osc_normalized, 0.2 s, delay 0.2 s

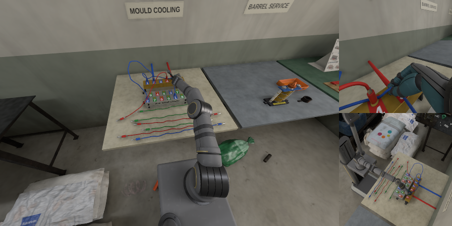R 808 3 125, 67 44 -59, 55 -83 0, 0, tips 9 30 106, 19 36 103, 6 37 105. Base. Head -9 52. Camera 12 148 674, 62 -9 -78, -15 -99 0

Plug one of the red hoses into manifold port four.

[-0.041, 0.039, -0.007, -0.002, 0.014, -0.025, 1.00, -0.007, -0.041, 0.011, 0.010, 0.035, 0.011, 0.004, 0.035, 0.009, 0.000, 0.000, 0.000, 0.000, 0.000]
